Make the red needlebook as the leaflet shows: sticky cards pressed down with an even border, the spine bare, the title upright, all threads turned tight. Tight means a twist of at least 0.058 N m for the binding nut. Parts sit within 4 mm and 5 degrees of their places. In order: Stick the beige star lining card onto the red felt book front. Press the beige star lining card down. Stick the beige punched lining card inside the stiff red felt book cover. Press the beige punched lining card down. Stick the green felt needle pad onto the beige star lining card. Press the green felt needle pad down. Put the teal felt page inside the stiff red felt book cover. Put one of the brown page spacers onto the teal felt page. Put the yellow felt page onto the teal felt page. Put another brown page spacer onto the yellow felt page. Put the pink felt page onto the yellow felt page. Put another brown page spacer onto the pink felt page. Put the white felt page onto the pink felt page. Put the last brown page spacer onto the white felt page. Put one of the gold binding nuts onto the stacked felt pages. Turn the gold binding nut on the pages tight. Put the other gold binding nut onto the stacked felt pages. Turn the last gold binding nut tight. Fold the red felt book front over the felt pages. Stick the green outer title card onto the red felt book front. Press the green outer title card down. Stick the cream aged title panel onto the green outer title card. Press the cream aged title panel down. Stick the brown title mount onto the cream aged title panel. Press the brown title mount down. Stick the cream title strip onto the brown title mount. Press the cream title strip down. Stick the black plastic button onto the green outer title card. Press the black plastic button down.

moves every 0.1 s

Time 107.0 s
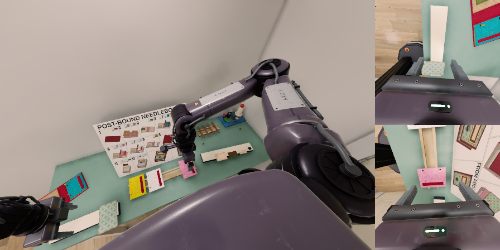C551 R500647318500600500464500593108e564549338 L396641257500600500467500595070e378546191 E471552

hold
hold
R512501503
R525503508
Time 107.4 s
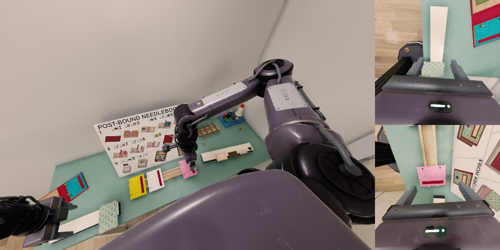C551 R504647319501600500464500593108e567549338 L397642257500600500467500594070e379546191 E471552

R538504512
R547506515
R552507517
R553506519
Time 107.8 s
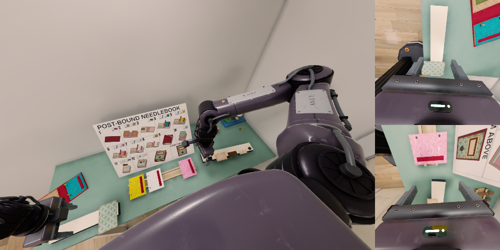C551 R524650326500600500464500593108e588550329 L396641257500600500467500594070e378547191 E471552

R550506524
R546506530
R540505538
R531503546
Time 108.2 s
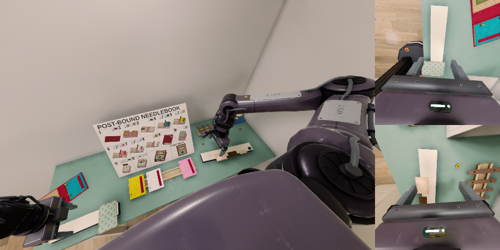C551 R541652338500600500464500593108e604550317 L396641258500600500467500594070e378546191 E471552

R520502552e494497507
R511501555e484495516
R506499555501499500500e479496519
R504499554
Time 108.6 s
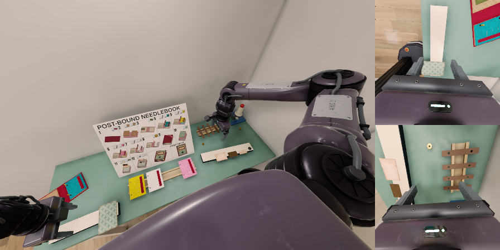C551 R548653365500600500463500593108e599548321 L396641257500600500467500595070e378546191 E471552

R502500550
R502501542
R502504526
R501506512
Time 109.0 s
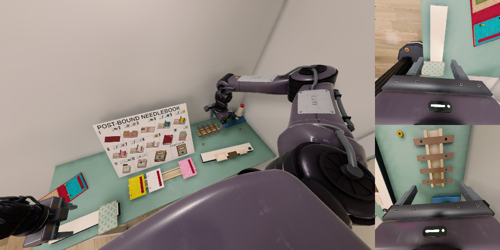C552 R549654381500600500463500593108e589549328 L396641257500600500467500595070e378546190 E471552

R501505504
R500501500
hold
hold
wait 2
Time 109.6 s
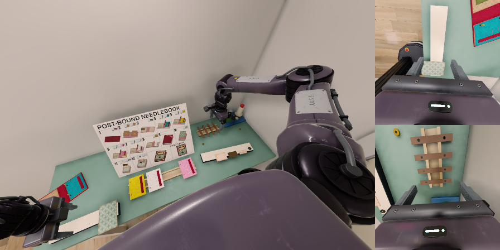C551 R549655382500600500463500593108e588550329 L396641257500600500467500594070e378546191 E471552

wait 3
R500499499
hold
hold
R501508497
R502517496500501500500
R503518496
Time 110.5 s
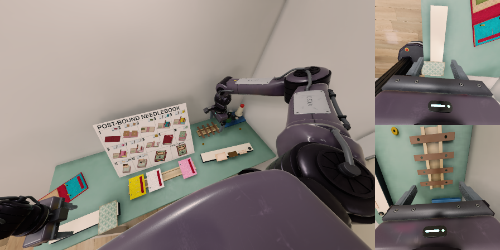C551 R549659381500600500464500593108e587551330 L396641257500600500467500595070e378547191 E471552

R502515497
R501512497
R500508498500500500500
R500504499
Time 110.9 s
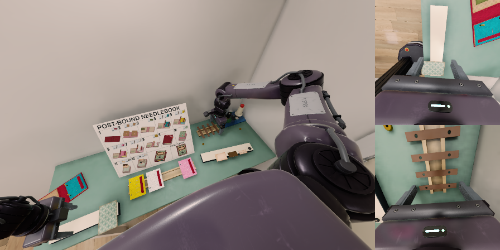C551 R550665380500600500464500593108e586553330 L396641257500600500467500595070e378546191 E471552

hold
hold
R501499499500500500484
hold
hold
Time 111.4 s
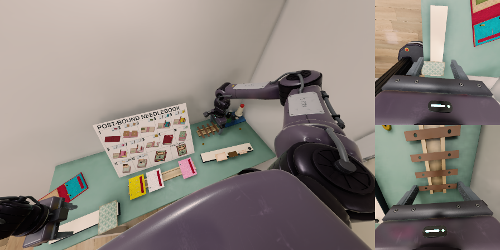C551 R550665381500600500464500593098e586554330 L396641257500600500467500594070e378547191 E471552

hold
R500499499
hold
R500499499500500500493
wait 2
R500487499
R500475497
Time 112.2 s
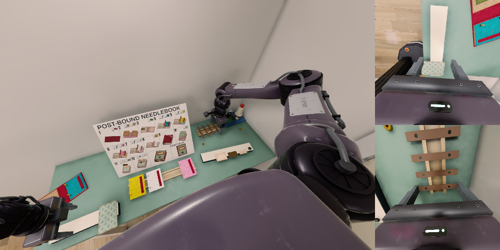C552 R550663380500600500464500593098e587553330 L396641257500600500467500595070e378546191 E471552

R496470485
R490472470
R485483457
R482495448
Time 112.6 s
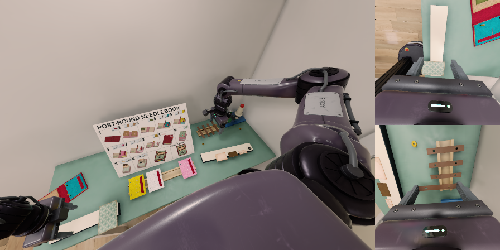C551 R546653369500600500464500593098e594549325 L396641257500600500467500595070e378547191 E471552

R481499445e509499494
R481500445e505500496
R480500446e502501499
R480499446e497503502
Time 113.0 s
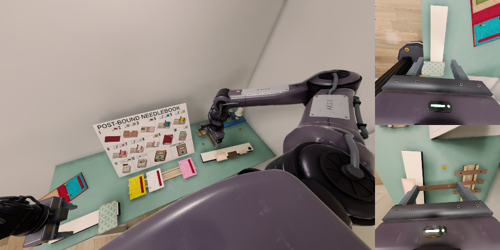C551 R537653345500600500464500593098e598549322 L396641257500600500467500594070e378546191 E471552

R475498447e489503509
R470498450e478502517
R463497456e464502524
R458497462e454504527
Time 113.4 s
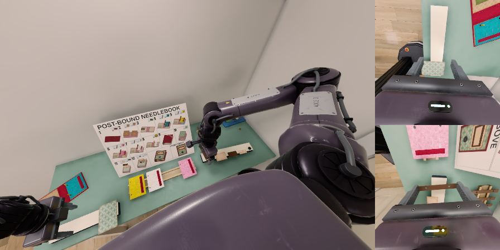C551 R525652326500600500464500593098e588550329 L396641258500600500467500594070e378546191 E471552

R453496468e445506526
R449494474e439504523
R447494477e436503517
R447494479e434503509
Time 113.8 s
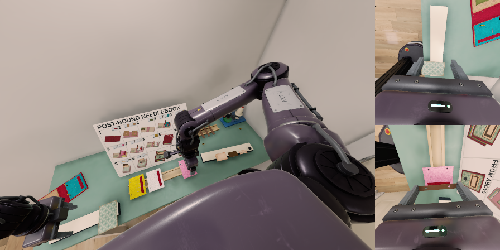C551 R500650312500600500464500593098e562552339 L396641257500600500467500595070e378546191 E471552

R447494480e435494504
R448494481e436491497
R452494482e446497493
R459494485e458502491
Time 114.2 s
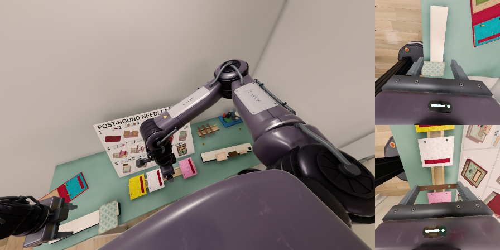C551 R477647304501600500464500593098e535550339 L397642257500600500467500595070e378546191 E471552

R472496489e470498492
R483498493e480493494
R493498497
R499499499
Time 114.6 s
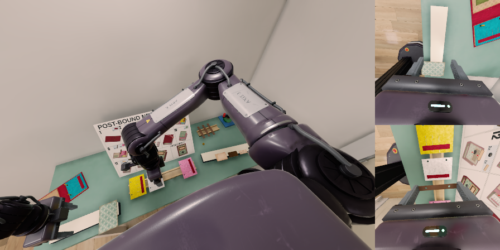C551 R468646300500600500464500593098e525549336 L397641257500600500467500594070e378546191 E471552

hold
hold
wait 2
R502500500
R503500500
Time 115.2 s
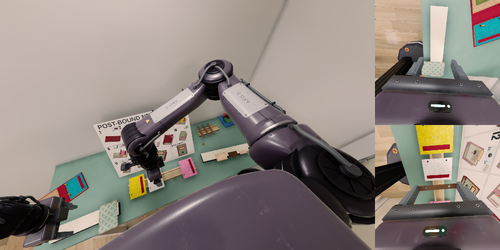C551 R468646300500600500464500593098e525549336 L397641257500600500467500595070e378546191 E471552

hold
hold
hold
B501503503
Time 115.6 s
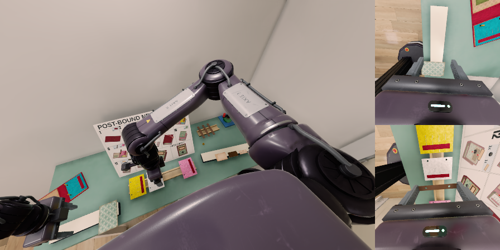C551 R468646300500600500464500593098e525549336 L397641257500600500467500594070e378546191 E471552

B502510511
B504521522
B507532534
B509541544
